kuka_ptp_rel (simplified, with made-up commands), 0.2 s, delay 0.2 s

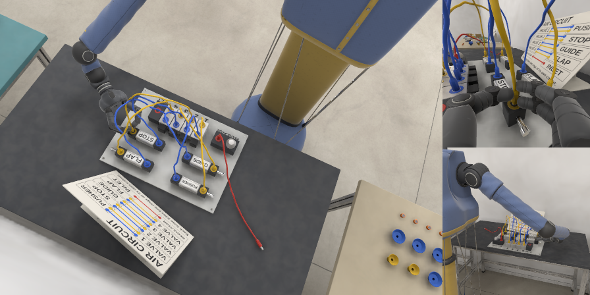R joints 17 53 -26 65 -62 46 96, 711 -476 79, 35 90 -25, 93 -36 0, 3, tips 0 -15 158, 15 7 162, -15 13 160. Torso joints 924. Base. Camera 977 -18 1251, -33 -9 -94, -53 84 10

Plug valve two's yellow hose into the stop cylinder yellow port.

GRIP(0.0)
